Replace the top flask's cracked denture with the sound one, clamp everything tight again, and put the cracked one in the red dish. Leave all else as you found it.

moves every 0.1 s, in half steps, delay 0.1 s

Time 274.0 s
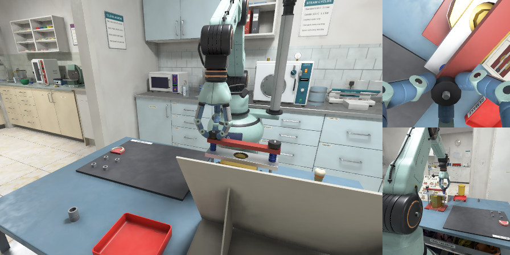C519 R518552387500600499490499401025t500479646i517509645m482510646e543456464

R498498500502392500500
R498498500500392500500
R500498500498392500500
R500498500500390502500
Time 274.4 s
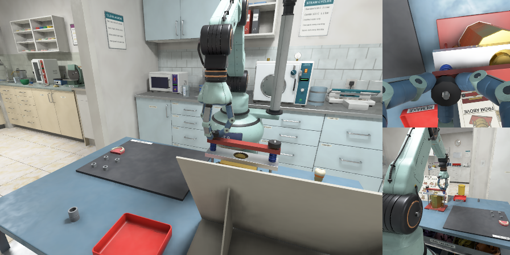C519 R518552387500600500558500419025t500479646i517509645m482510646e543456464

R500498498500392502500
R500498498500392500500
R500498500500394500500
R500498498500390502500
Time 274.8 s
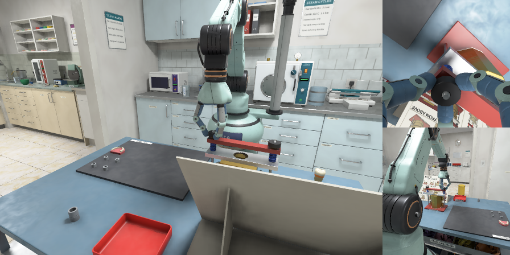C519 R517552387501600500599499488025t500479646i517509645m481510646e543456464

R500498498498392502500i486491492
R500498500498392500500
R500498500500390500500
R500498498500410500500t500507497i492495496m509494496
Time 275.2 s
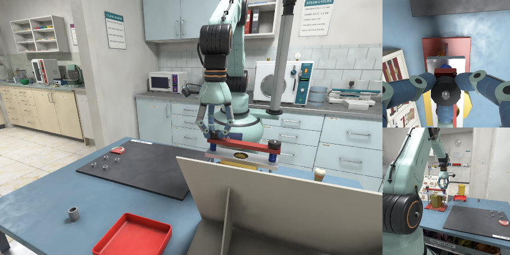C519 R517552387501600500576500565025t500479646i517509645m481510646e543456464

R502498498500456500500t500501500i499500500m501499500
Rt500498500i502501500m498501500
Rt500496500i503502500m497502500
R500500500500500500500t500493500i506504500m494504500
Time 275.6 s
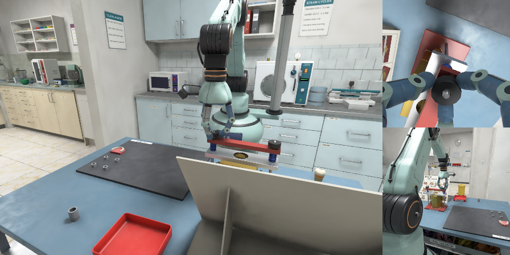C519 R517552387501600500553499585029t500477646i519510646m480511646e543456464

Ri507505500
hold
Ri503502501
R500500500500530500500m499501500
